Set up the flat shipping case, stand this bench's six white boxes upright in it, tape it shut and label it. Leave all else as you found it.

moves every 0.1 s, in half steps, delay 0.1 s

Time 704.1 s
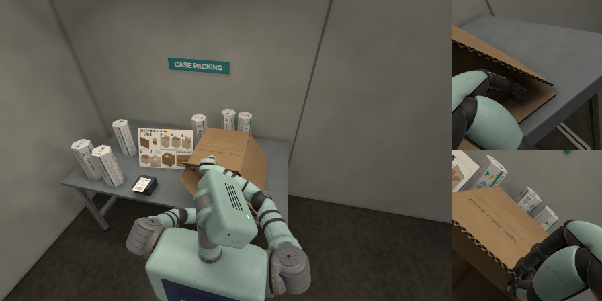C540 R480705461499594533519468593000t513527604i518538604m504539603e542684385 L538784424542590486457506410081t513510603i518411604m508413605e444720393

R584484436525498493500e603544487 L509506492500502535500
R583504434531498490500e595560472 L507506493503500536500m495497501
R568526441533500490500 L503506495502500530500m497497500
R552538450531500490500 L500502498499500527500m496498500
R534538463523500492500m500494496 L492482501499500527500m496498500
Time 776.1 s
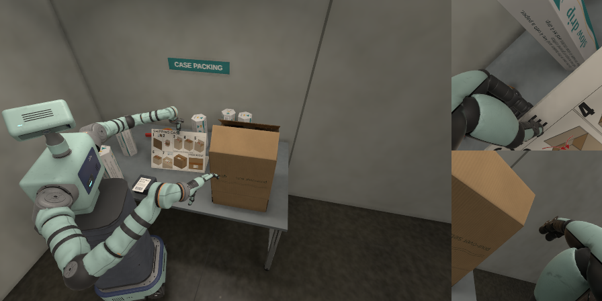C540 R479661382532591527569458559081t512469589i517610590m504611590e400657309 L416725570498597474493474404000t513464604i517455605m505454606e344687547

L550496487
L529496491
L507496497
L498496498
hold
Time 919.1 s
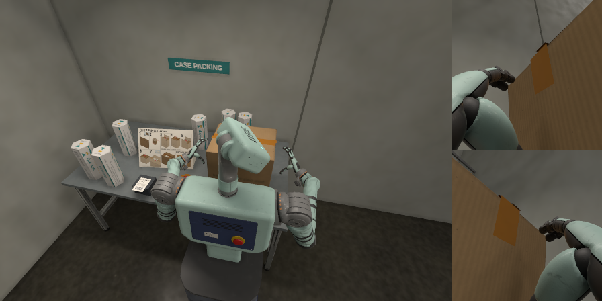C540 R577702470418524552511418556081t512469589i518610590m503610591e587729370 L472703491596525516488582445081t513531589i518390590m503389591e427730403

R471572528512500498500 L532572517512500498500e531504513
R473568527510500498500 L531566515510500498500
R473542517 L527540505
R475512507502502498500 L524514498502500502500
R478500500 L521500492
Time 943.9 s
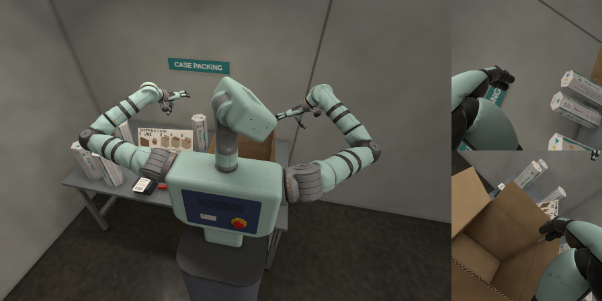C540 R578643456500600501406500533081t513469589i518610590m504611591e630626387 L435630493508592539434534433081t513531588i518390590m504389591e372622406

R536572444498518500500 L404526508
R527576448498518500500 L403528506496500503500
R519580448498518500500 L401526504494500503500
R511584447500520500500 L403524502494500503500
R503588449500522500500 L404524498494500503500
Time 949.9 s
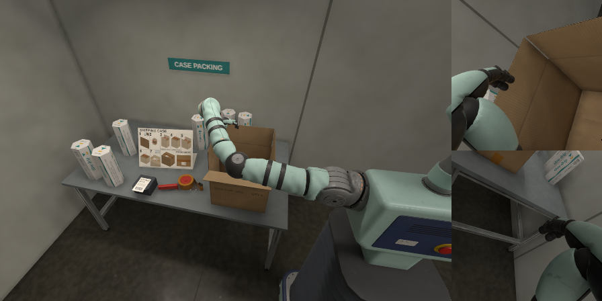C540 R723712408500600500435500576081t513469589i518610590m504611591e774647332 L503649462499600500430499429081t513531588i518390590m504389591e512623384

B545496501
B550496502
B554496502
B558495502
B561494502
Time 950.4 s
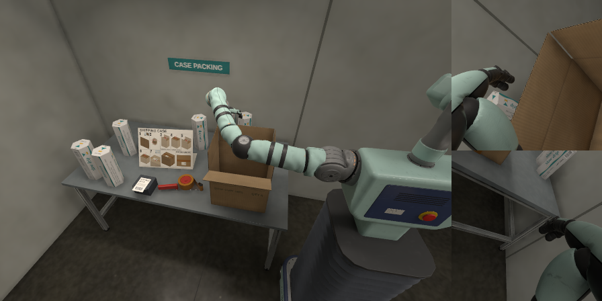C540 R730712435500600500434500575081t513469589i518610590m504611591e782646360 L509649489499600500431499428081t513531588i518390590m504389591e519623411

L505498505 B564494502
B567494502
B569494502
B570494502
B571494502
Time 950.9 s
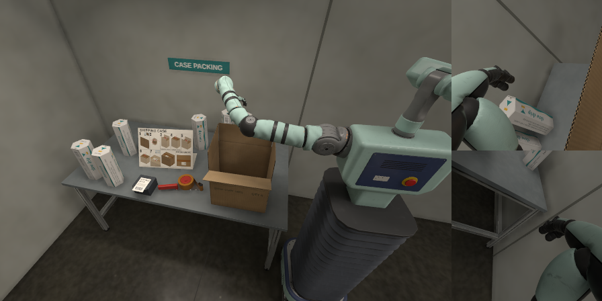C540 R739712473500600499434500575081t513469589i518610590m504611591e791646397 L518649525499600500431499428081t513531588i518390590m504389591e528623446

B571494502
B571494502
B570493502
B569493502
B567494502
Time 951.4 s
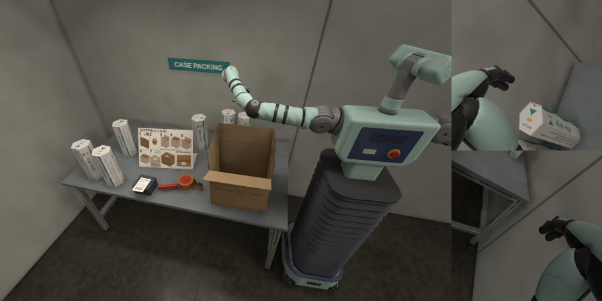C540 R748712512500600499433501574081t513469589i518610590m504611591e801646436 L527649562499600499432499427081t513531588i518390590m504389591e537623483

B564495502
B560495501
B557495501
B553495502
B548496502
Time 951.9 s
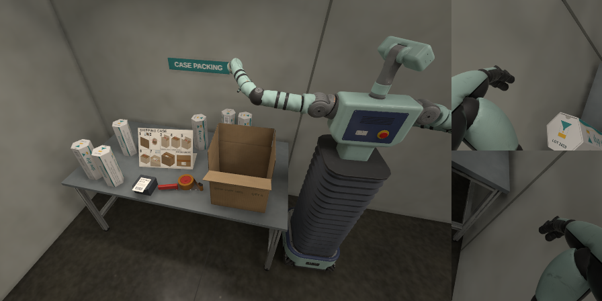C540 R755712545500600499433501574081t513469589i518610590m504611591e809646469 L534649594499600499432499427081t513531588i518390590m504389591e544623514

B543496501
B538496501
B533497501
B527498501
B521498501
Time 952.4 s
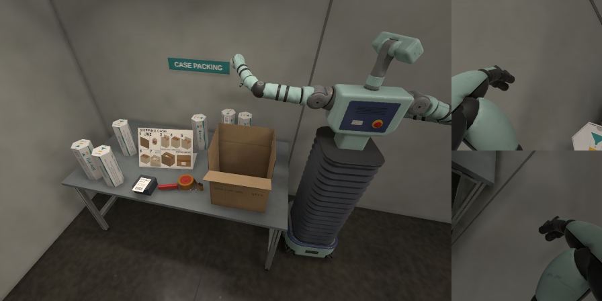C540 R760712565500600499432501574081t513469589i518610590m504611591e813646489 L538649613499600499432499426081t513531588i518390590m504389591e549623533

B515499500
B508499500
hold
hold
hold
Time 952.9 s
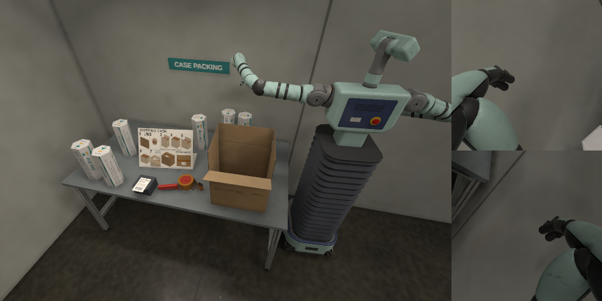C540 R761712568500600499432501574081t513469589i518610590m504611591e814646493 L539649616499600500432499426081t513531588i518390590m504389591e550623537

hold
hold
hold
hold
hold
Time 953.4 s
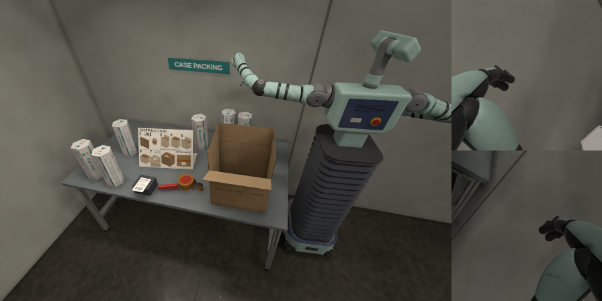C540 R761712569500600499432501574081t513469589i518610590m504611591e814646493 L539649616499600499433499426081t513531588i518390590m504389591e550623537

hold
L499538496
L498580498
L496592501
L498594502
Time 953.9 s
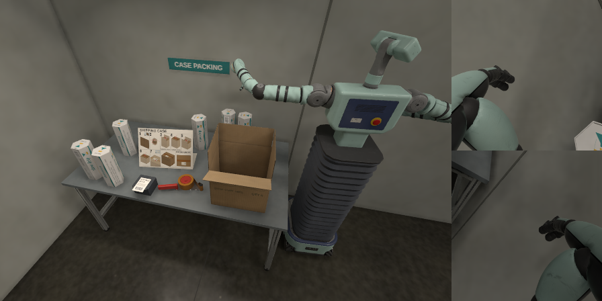C540 R761712568500600499432500574081t513469589i518610590m504611591e814646493 L538664616499600499432499426081t513531588i518390590m504389591e550632536

L498594502
L498592500
L500590500
L500590498
L500592498
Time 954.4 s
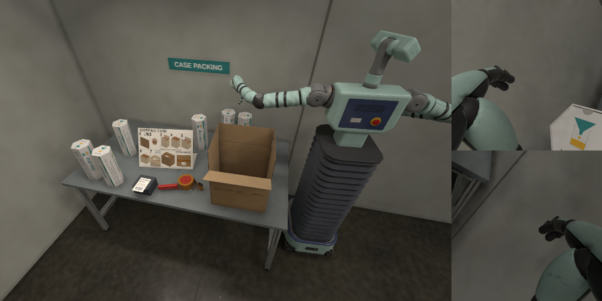C540 R761712568500600499432500574081t513469589i518610590m504611591e814646493 L537691616500600499432499426081t513531588i518390590m504389591e553647537

L502586500
L502550500
hold
L502498498
hold
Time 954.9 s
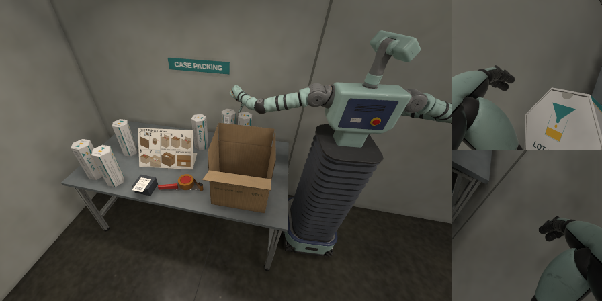C540 R761712568500600499432501574081t513469589i518610590m504611591e814646493 L537703616499600499432499426081t513531588i518390590m504389591e556653539

L502502500
L501530504500510500500
L502560510502520500500
L501564508502514500500
L498552500
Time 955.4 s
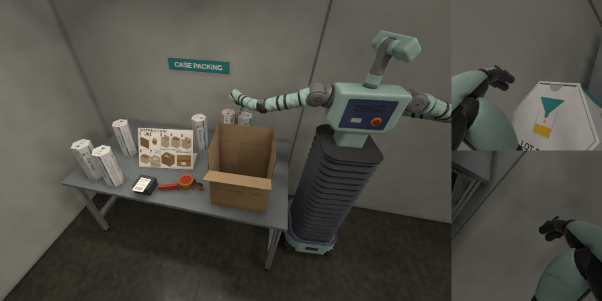C540 R761712568500600499432500574081t513469589i518610590m504611591e814646493 L538714618500600500426500433081t513531588i518390590m504389591e561657547

L497526496
hold
hold
hold
hold
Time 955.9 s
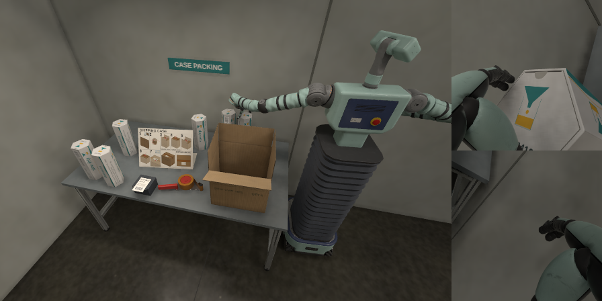C540 R761712568500600499432500574081t513469589i518610590m504611591e814646493 L537718617500600500426500433081t513531588i518390590m504389591e562658549

hold
L500498502
hold
hold
hold
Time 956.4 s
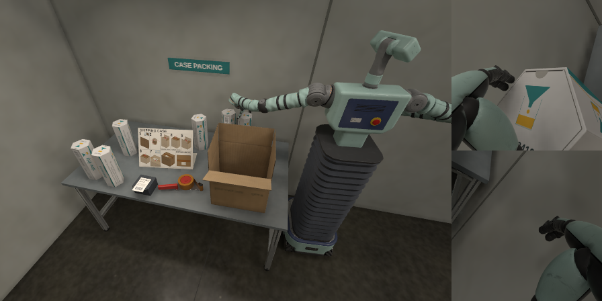C540 R761712568500600499432501574081t513469589i518610590m504611591e814646493 L537718618500600500426500433081t513531588i518390590m504389591e562658549

Lt500495505i500505504m500505504
hold
Lm500505504
Li500504503m500505504
Lt500498502i500499500m500505504
Li500499499m500505503
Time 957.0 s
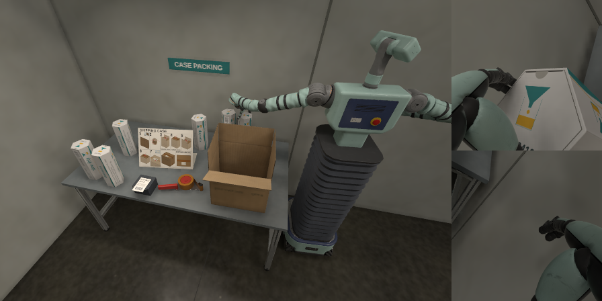C540 R761712568500600499432500574081t513469589i518610590m504611591e814646493 L537718618500600500426500433081t513526594i518395594m504397597e562658549

Lt500498502m500505504
Lt500497502m499500500
Lt500497502m500499499
Lt500497502i500499500
Lt500497502
Lm500501500
Lt500498501
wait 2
Lt500501500i500502501
Lt500497501i500506504m500503501
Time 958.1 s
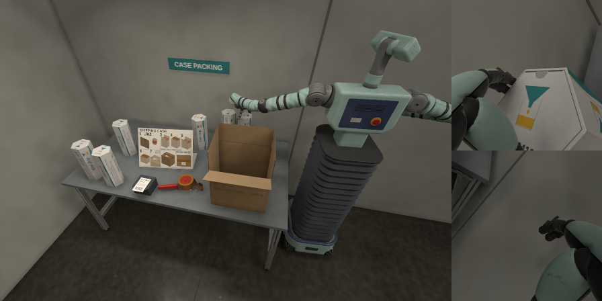C540 R761712568500600499432501574081t513469589i518610590m504611591e814646493 L537718618500600500426500433081t513520598i518393593m504397597e562658549

Lt500487504i499512506m500507502
Lt501475507i499517507m500511503
Lt501475506i499517506m500510502
Lt501476506i500517506m500511503
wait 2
Lm500511503
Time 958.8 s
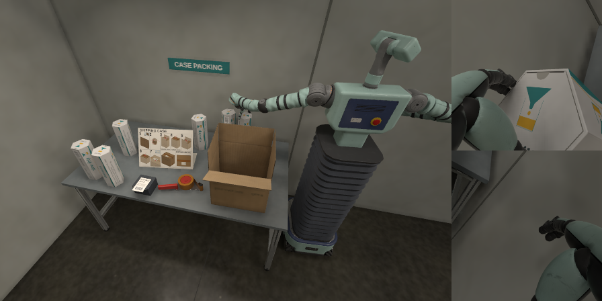C540 R761712568500600499432500574081t513469589i518610590m504611591e814646493 L537718618500600500426500433081t513513601i518399596m504401599e562658549

hold
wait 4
L500472498
L500446498
L503418495
L507398493
